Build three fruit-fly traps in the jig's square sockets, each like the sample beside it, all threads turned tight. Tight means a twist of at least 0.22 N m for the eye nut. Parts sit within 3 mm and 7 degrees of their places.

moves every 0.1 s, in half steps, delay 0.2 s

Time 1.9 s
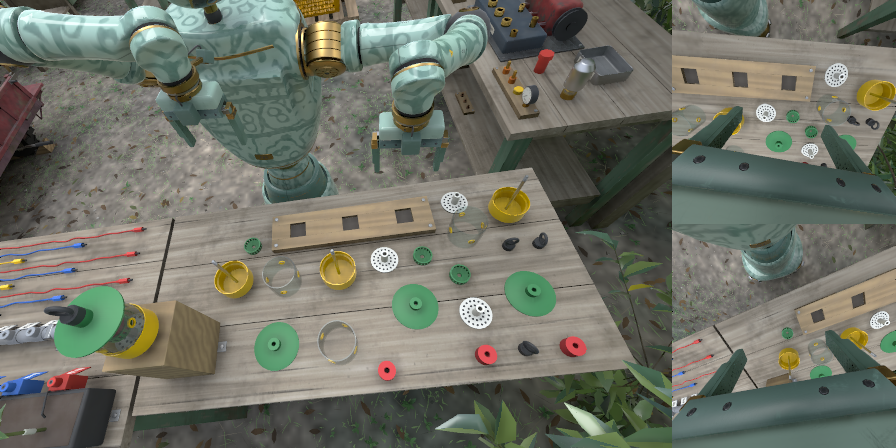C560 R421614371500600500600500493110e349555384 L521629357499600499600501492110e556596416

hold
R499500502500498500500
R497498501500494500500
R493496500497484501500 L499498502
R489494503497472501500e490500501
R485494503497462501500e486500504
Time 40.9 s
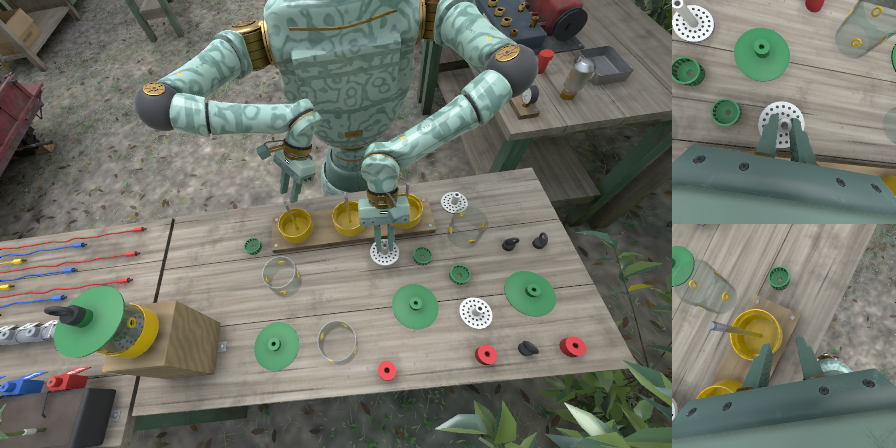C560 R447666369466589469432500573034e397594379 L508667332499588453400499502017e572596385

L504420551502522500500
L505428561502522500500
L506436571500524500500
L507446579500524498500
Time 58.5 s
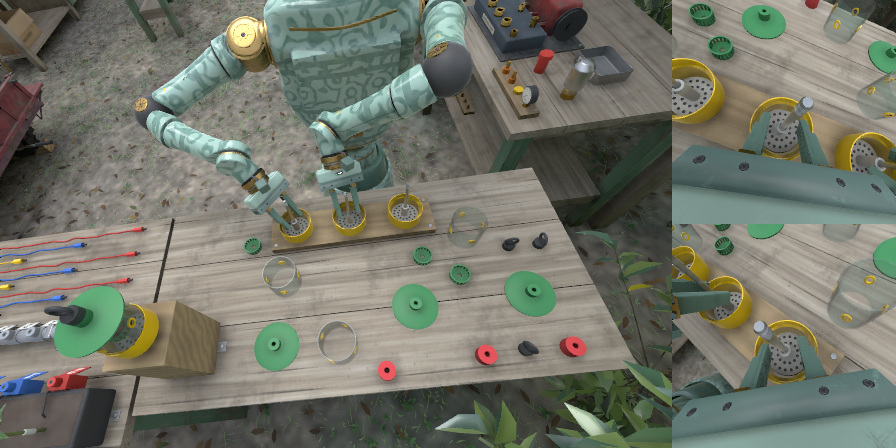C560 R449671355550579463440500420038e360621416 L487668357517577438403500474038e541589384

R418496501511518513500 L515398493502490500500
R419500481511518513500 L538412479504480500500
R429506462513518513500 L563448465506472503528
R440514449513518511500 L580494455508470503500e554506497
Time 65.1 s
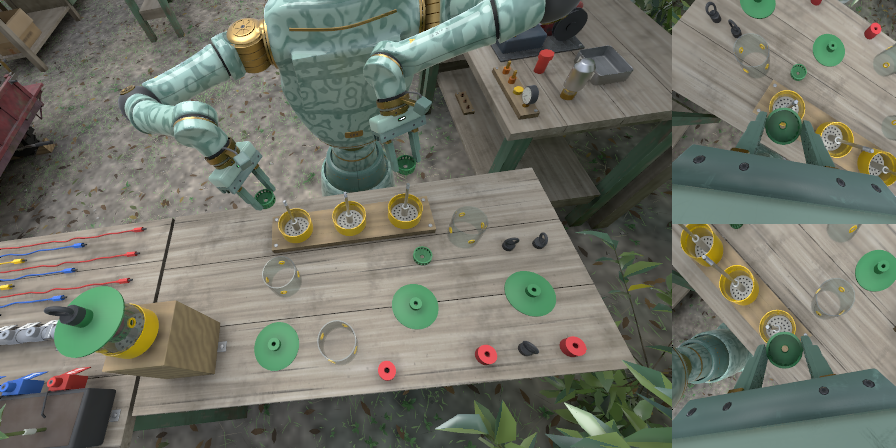C560 R441644353534593485458500409047e366610405 L524643371520588458410500457048e581571397

R540502505 L503504460
R550504502 L504506452
R548504504 L504506454498500502500
R530504505 L502506472
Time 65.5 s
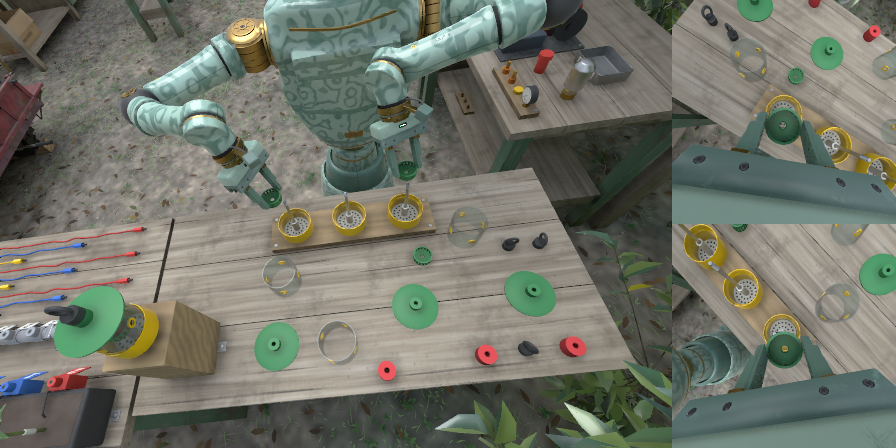C560 R447645354534593485458501409047e369611400 L524644364520589458410500457048e582574395

R510506503 L501506490
R502508502 L500508500
R500508500 L500508502
R500512500 L500512502
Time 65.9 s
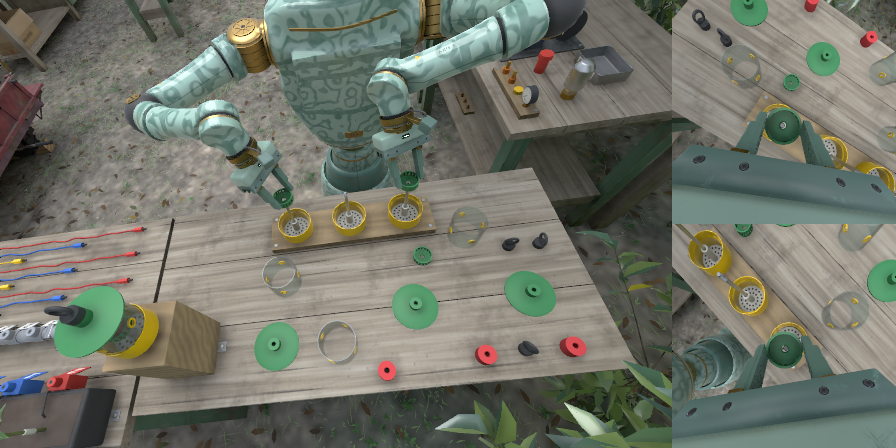C560 R451646354534593485458501409047e371611398 L525646360519588457410499457048e582577395

R500516502 L500516502
R500526502 L500526502
R500536500 L500536502
R500550502 L500550500
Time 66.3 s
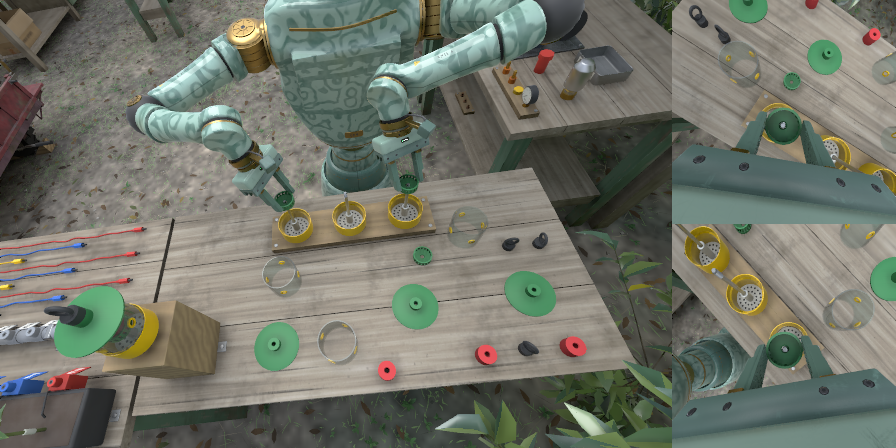C560 R451650354534593485458500409047e371614398 L525650360520588457410499457048e582579393

R500558502 L500558500
R500562502 L500562502
R500560500 L500560502
R500550500 L500550502
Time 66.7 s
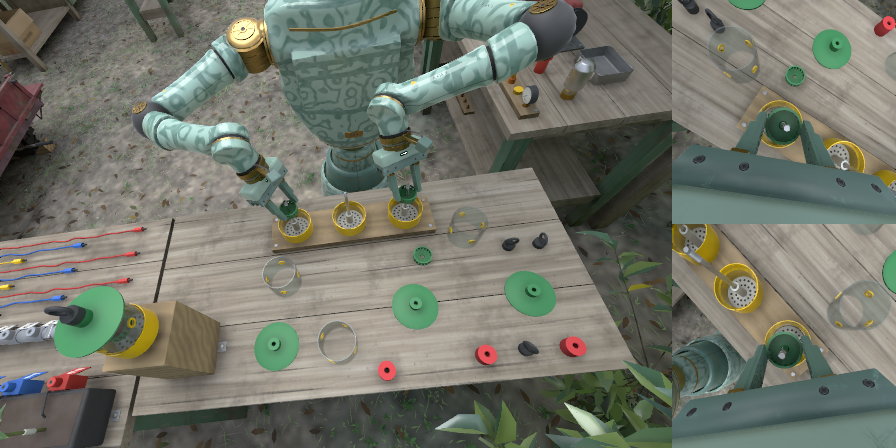C560 R451661354534593485458501409047e370618399 L525660360520588457410499457048e581585391

R500536502 L500536500
R500522502 L500522500
R500510502 L500510502
L500502502
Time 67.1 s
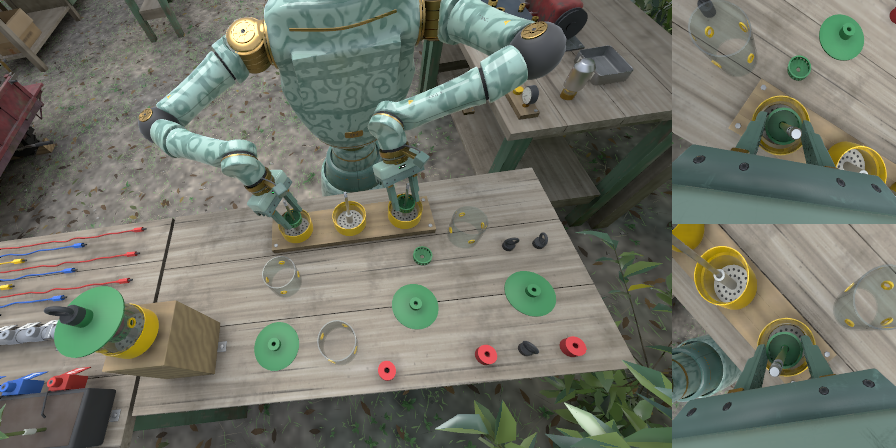C560 R451671354534593485458501409047e371623401 L525670360520588457410499457048e580593388

hold
hold
R500498500500500500519 L500502502500500500519
hold
hold
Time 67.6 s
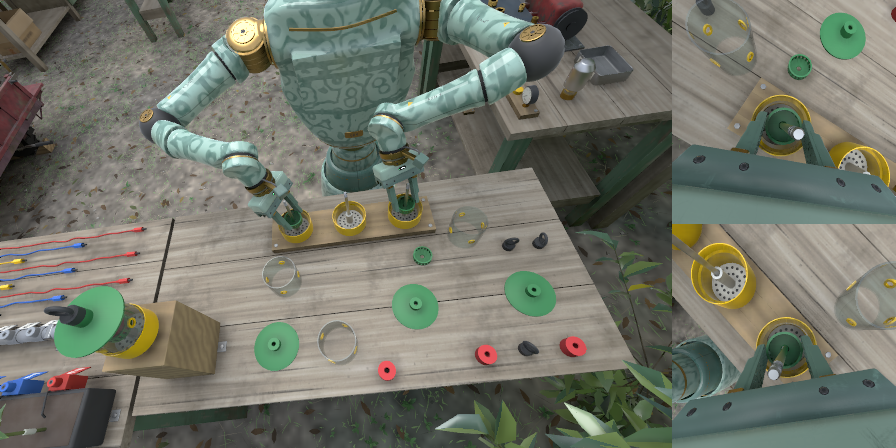C560 R451671354534593485458501409047e370624401 L525670360520588457410499457048e580593388

L500498500
R500488500 L500486500
R502468500500502500500 L502466498
R517456491500506500500 L507450485
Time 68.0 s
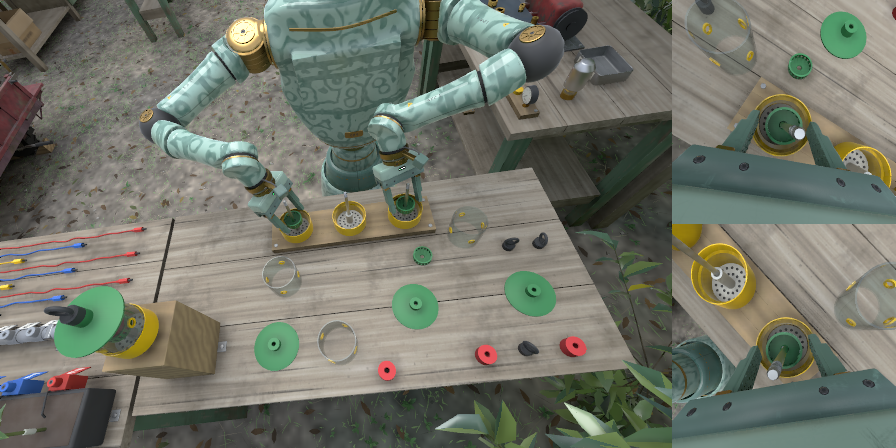C560 R451671354534593485458501409066e371624401 L525671360520588457410499457067e580594388

R542456476500510500500 L515446461
R566468459500512500500 L526452434
R585484447500514500500 L535462415
R593494446500516500500 L538468405
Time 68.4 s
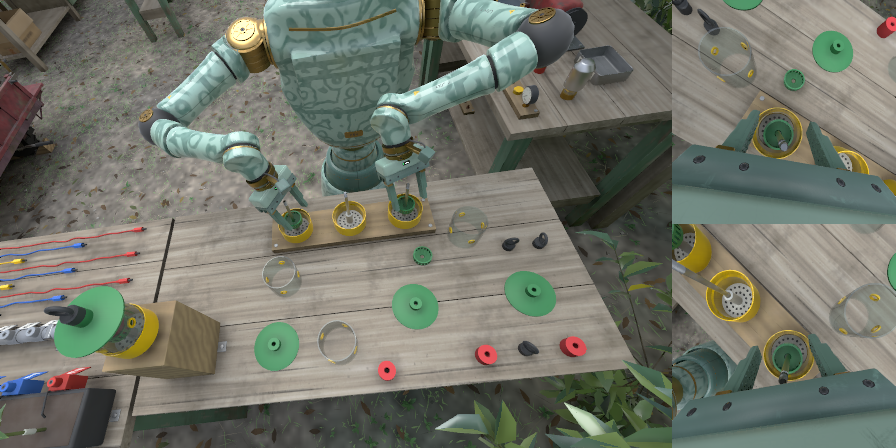C560 R457663351534593483454501411066e374621396 L527661354520588457410499457067e582588390

R599496450498518500500 L539472401
R598496454498516500500e595490448 L539472401
R602496459498516500500 L539472401
R603496467498516500500 L538470403
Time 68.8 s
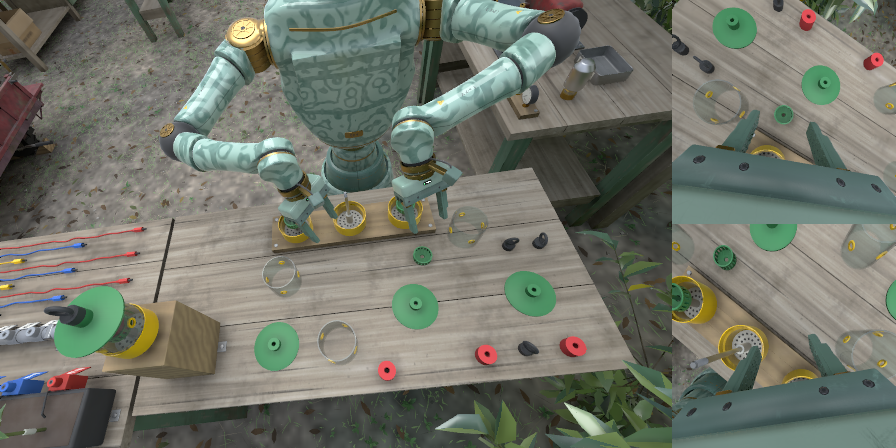C560 R477662340531593480444501417066e392621382 L535654334519589458410499457067e585590392

R607498473498516500500 L538472403
R608496479498518498500 L537472401
R610496485498518498500 L537472399
R609500491498516498500 L534472409
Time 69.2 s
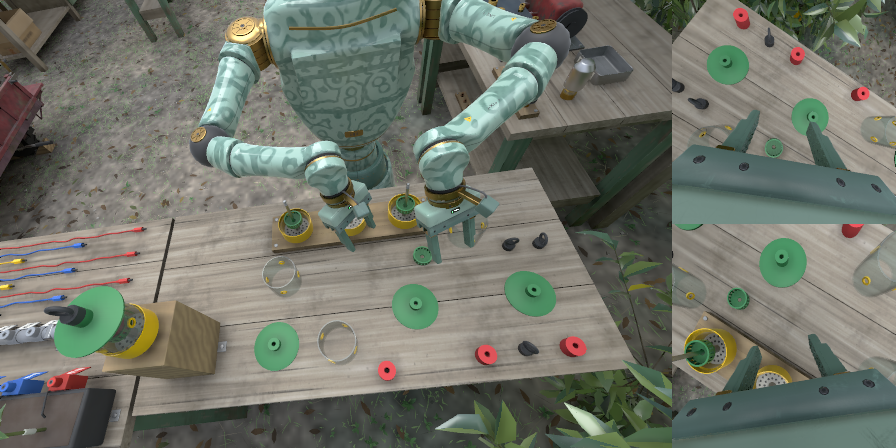C560 R499661333528593476434501425066e414618374 L543648313519589458410499457067e582593389

R609510497498516500500 L526478426
R600528501498516500500 L519484447
R592548504498516500500 L513490465
R570560504498514498500 L506494480
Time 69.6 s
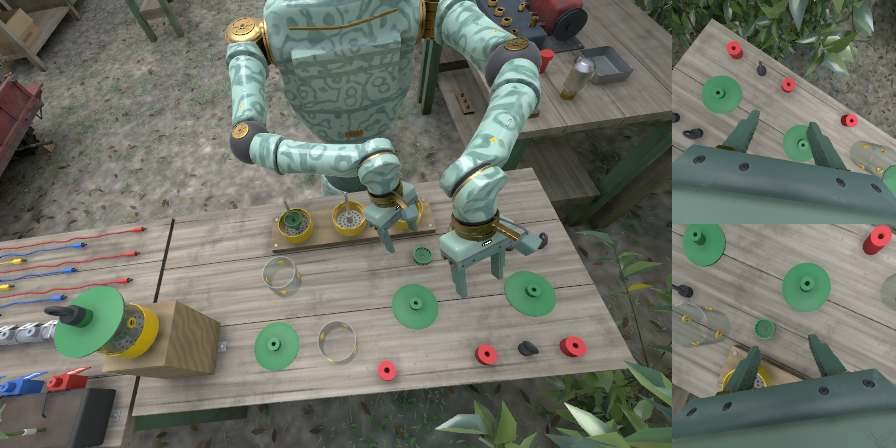C560 R522662331525593473426501433066e438617372 L550643295518589458409499457067e570596385

R540560503498512498500
R516548501498508498500
R504534500500504500500
R500518500500502500500
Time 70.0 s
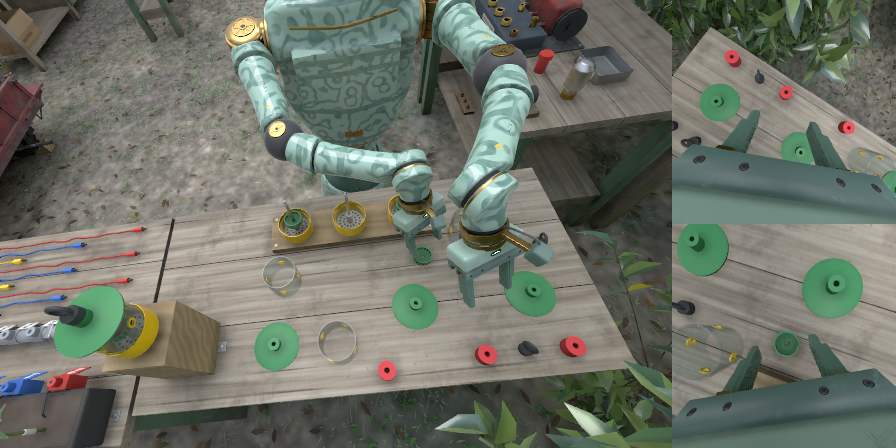C560 R535674332522593471419501441066e455621377 L551642291518588457409498458067e564598383

R498510500
hold
hold
hold
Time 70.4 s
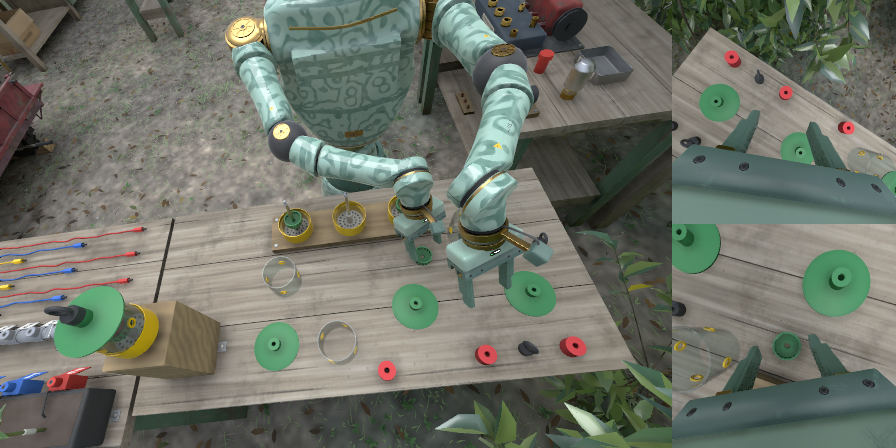C560 R535678331522593470419501442066e457624378 L551642291519588457409499458067e564598383

R500516502
R500532502
R500540502 L500498500
R500536502
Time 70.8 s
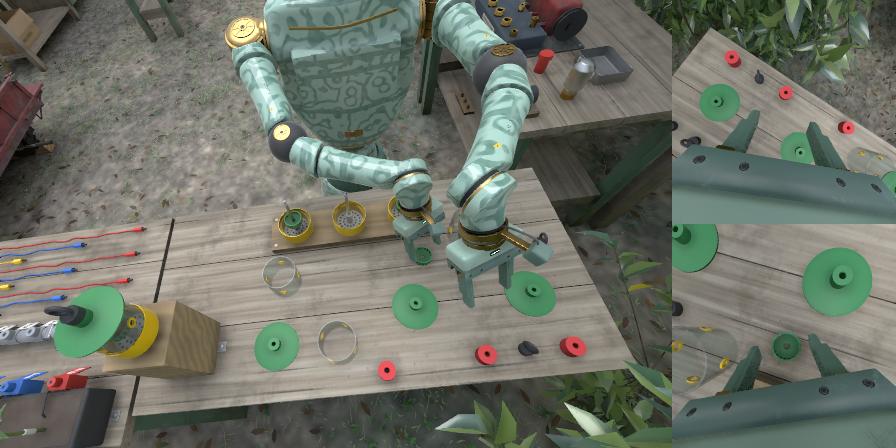C560 R535681331522593470419501442066e456625378 L551642291519588457409499458067e564598383

R500528502 L500498502
R500518502
R500510500
hold
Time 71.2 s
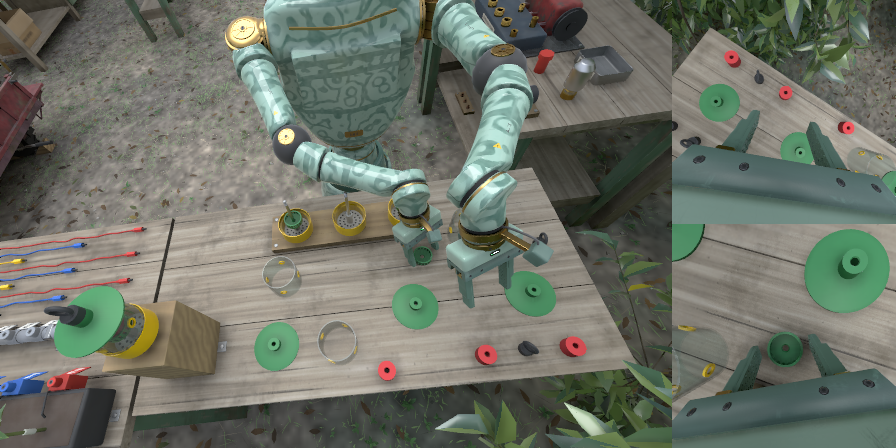C560 R535688332522593470419501442066e458628380 L551642291519588457409499458067e564598383

R500500502
R500500502500500500478
hold
hold
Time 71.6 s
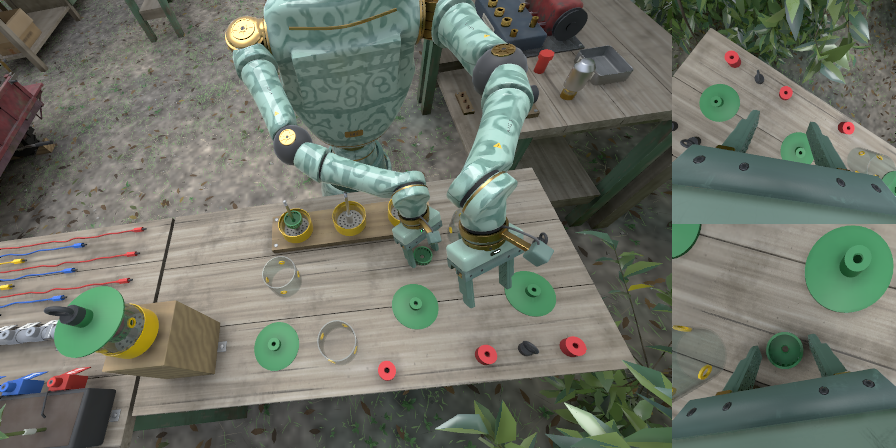C560 R535689331522593470419501442066e458629380 L551642291519588457409499458067e564598383

hold
R500494502
R500476502500502500496
R498456502500506500500
R492434505500512500500e483462483
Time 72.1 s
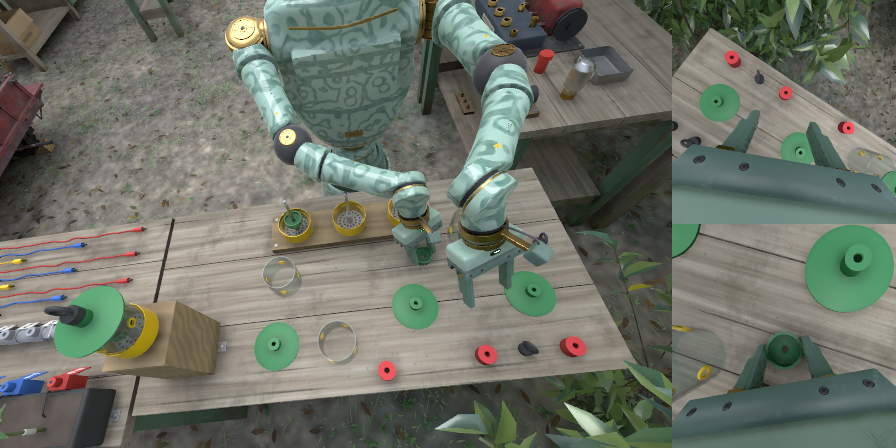C560 R535689332522593470419501442048e458629380 L551642291519588457409499458067e564598383

R485420513500516500500
R474416522500518500500
R467418531500520500500
R458426541500522502500
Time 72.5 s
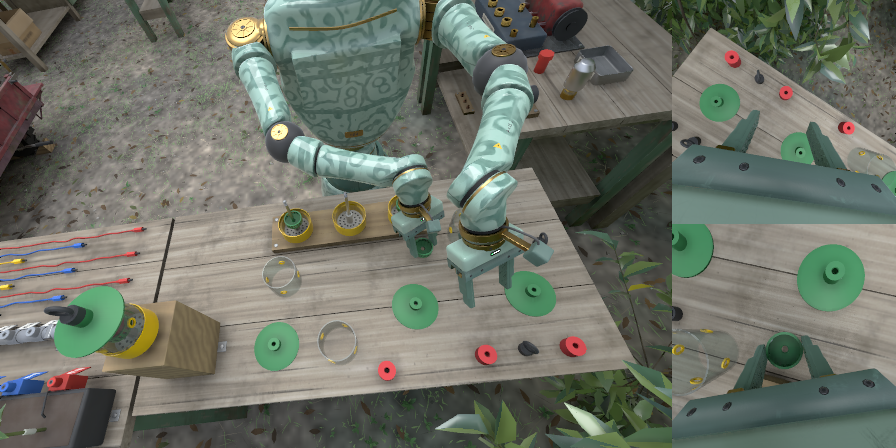C560 R533676333520593468414501448047e454622377 L551642291519588457409499458067e565598383

R452434546502520502500
R447442552502520500500
R443450555502520500500
R439458559502522502500
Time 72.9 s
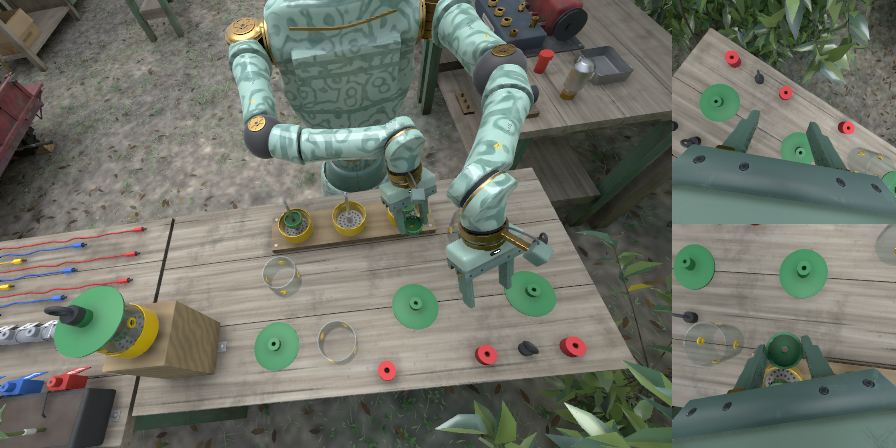C560 R525660341515593465408501461047e445613373 L551642291519588457409498458067e565598383

R437462561502522502500
R436464563502522502500
R436466563502520502500
R445472554502518502500
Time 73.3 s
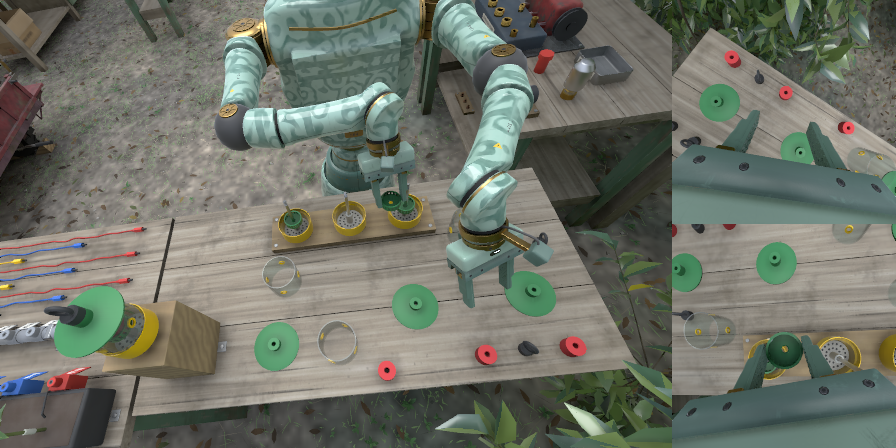C560 R511650354509593463403501478047e432600371 L551642291519588457409499458067e565598383

R456480542502514502500
R472486528502510502500
R482492519502506500500
hold
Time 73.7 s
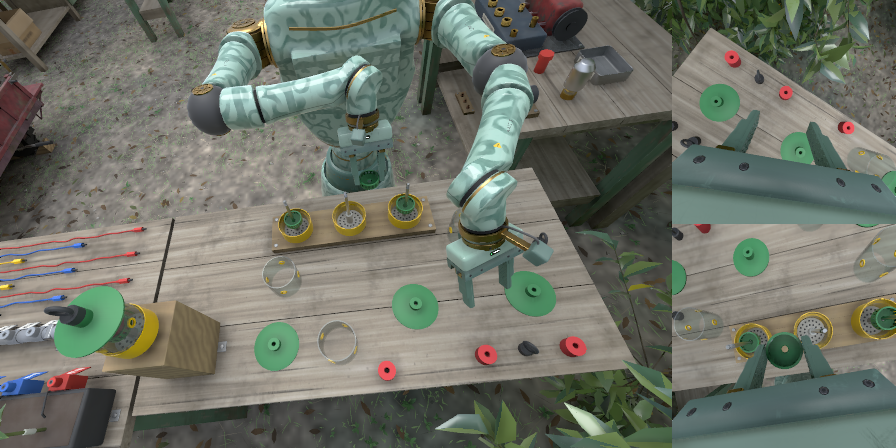C560 R501645363505593463401500488047e427593372 L551642291519588457409499458067e565598383

R498502504
hold
hold
hold
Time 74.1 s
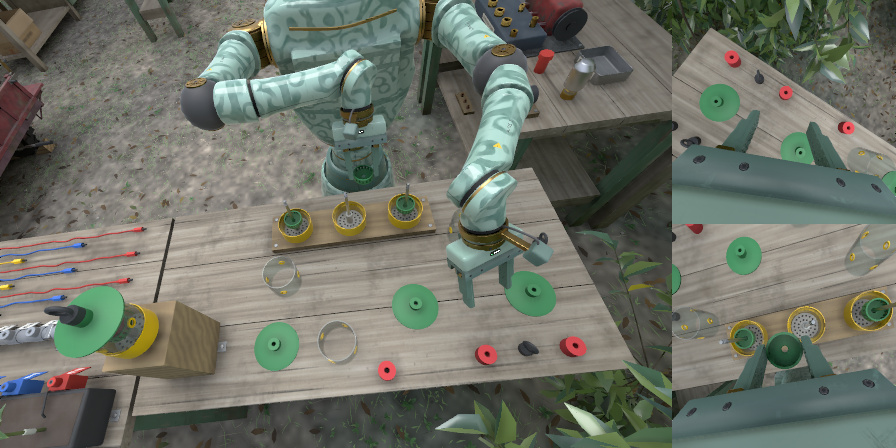C560 R499644366504593464400500491047e425591373 L551642291519588457409499458067e565598383

R479500486
R458504470
R445506463
R447506465
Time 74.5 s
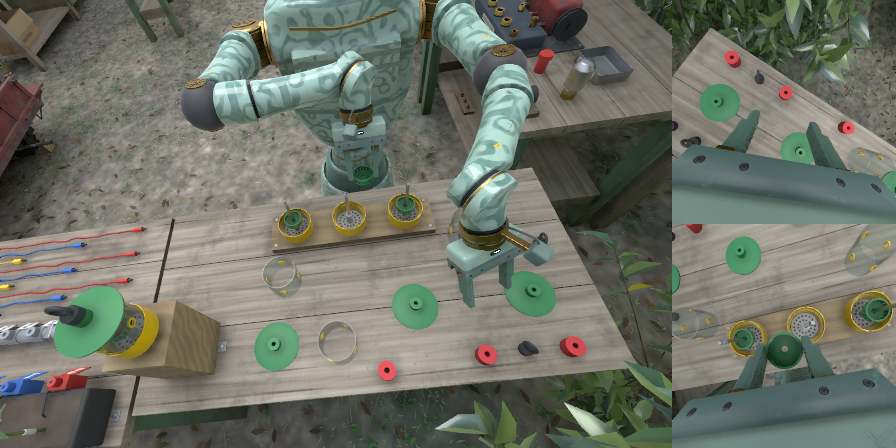C560 R496645363504593464400500491047e420593373 L551642291519588457409498458067e565598383

R466506477
R489506491
R500508500
R502508502
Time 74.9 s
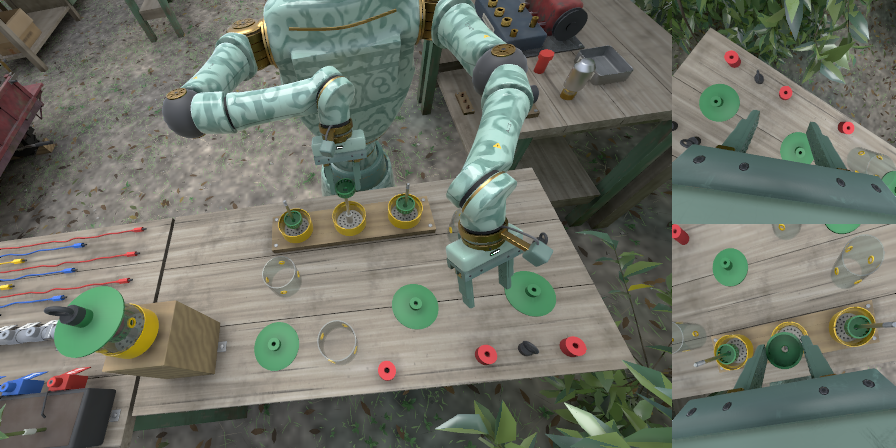C560 R487646357504593464400501490047e413596374 L551642291519588457409499458067e565598383

R500512502
R500516502
R500526502
R500536502
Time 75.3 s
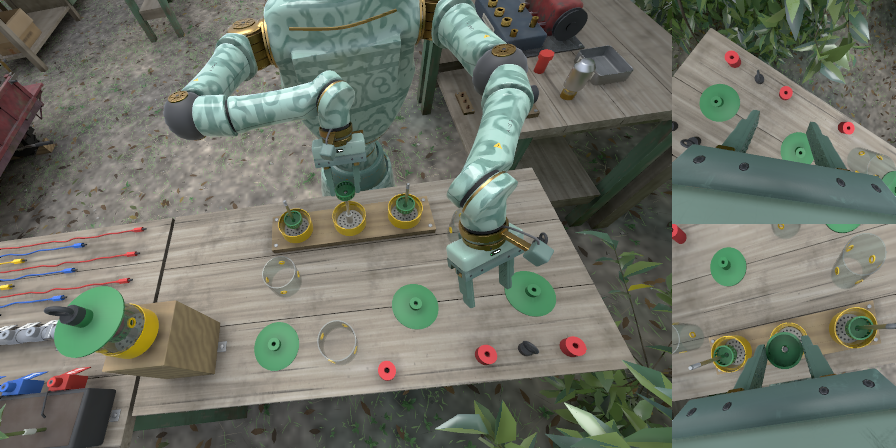C560 R487649357504593464400500491047e413598373 L551642291519588457409499458067e565598383

R500550500
R500558500
R500562502
R500560502
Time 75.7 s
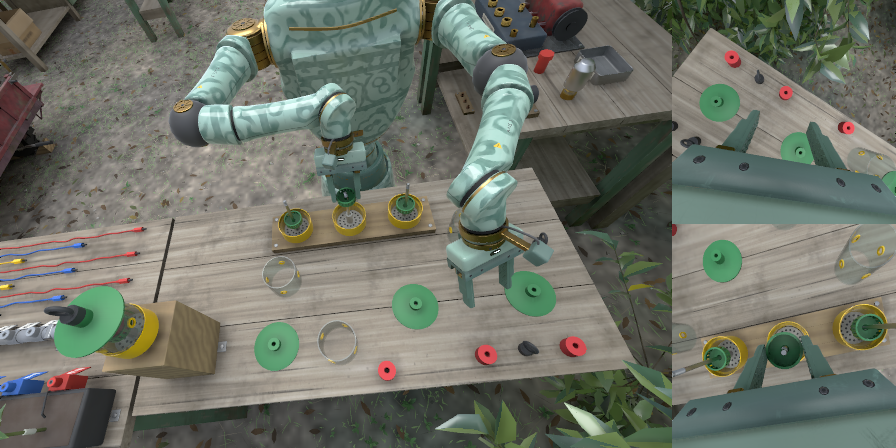C560 R487656357504593464400500491047e413603373 L551642291519588457409499458067e565598383

R500548502
R500536502
R500520502
R498510502
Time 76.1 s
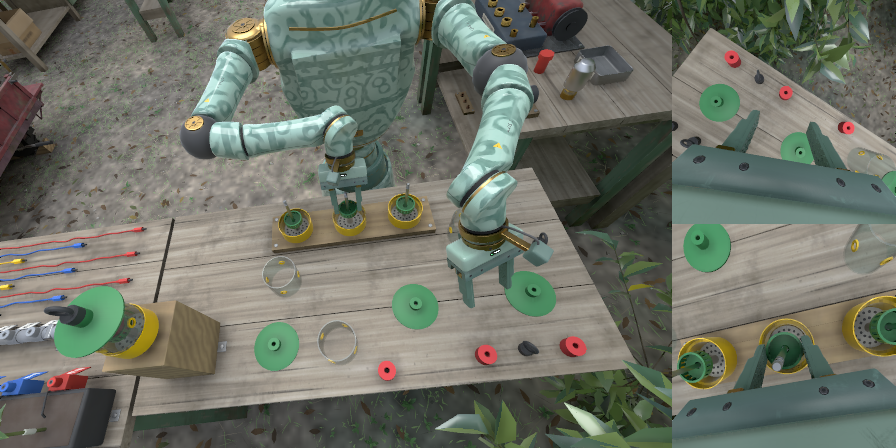C560 R487669357504593464400500491047e413611373 L551642291519588457409499458067e565598383

R498502500
R500500500
hold
hold
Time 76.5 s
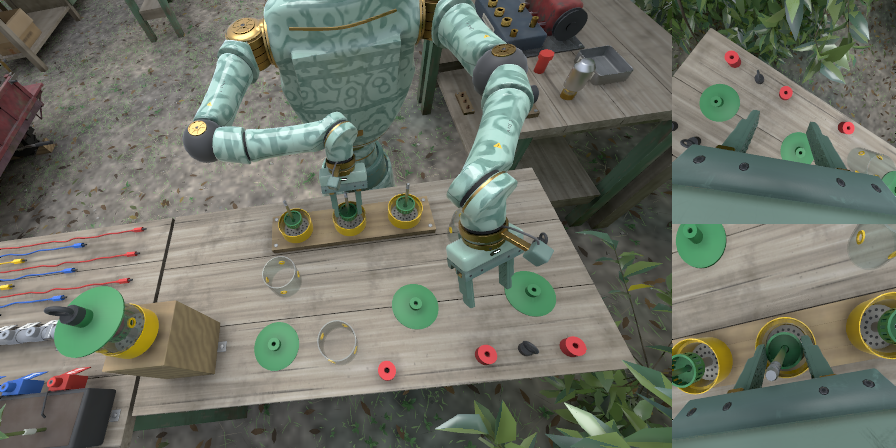C560 R487672357504593464400501491047e413614373 L551642291519588457409499458067e565598383

R500498502500500500518
hold
hold
hold
R500496500
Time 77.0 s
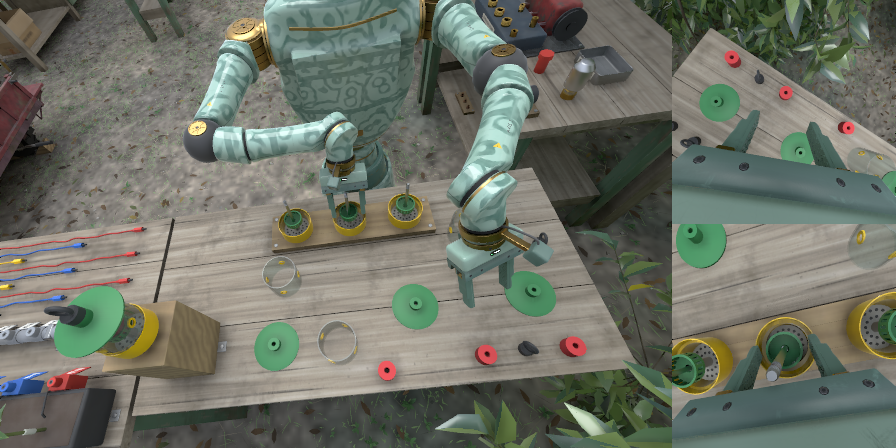C560 R487672357504593464400501491065e413614373 L551642291519588457409499458067e565598383

R500478500500498500500
R503460494500494500500
R506458476498488500500
R512466455498482500500
R517484443500480500500
